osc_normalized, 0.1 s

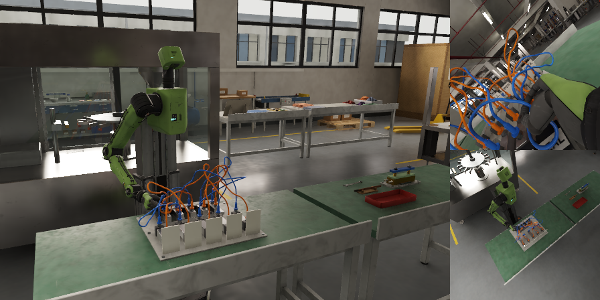R 324 -192 943, 68 71 -20, 73 -69 2, 0, tips 20 39 104, 19 55 107, 6 45 63, -10 42 56. Base. Camera 1766 -1035 1629, -74 62 -24, 64 77 1

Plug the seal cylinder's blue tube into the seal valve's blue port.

[0.000, 0.000, 0.000, 0.000, 0.000, 0.000, 0.99, 0.000, 0.000, 0.000, 0.000, 0.000, 0.000, 0.000, 0.000, 0.000, 0.000, 0.000, 0.000, 0.000, 0.000, 0.000]
